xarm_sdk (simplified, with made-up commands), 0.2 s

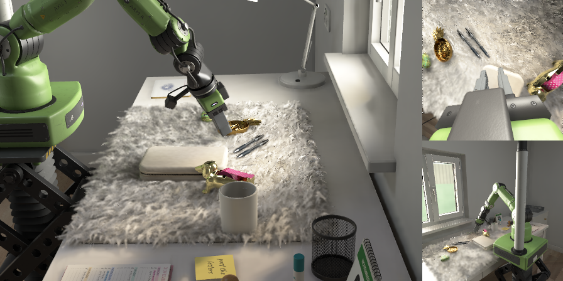R 516 4 115, 30 32 -90, 40 -90 -18, 25. Camera 601 -1466 697, -7 92 -39, 100 6 -5
arm.set_servo_cartesian([516.1, 4.0, 114.7, -168.6, -23.2, 19.5])
arm.set_gripper_position(223)

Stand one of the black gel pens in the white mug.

arm.set_servo_cartesian([539.6, 34.1, 107.1, -173.4, -25.3, 34.4])
arm.set_gripper_position(182)
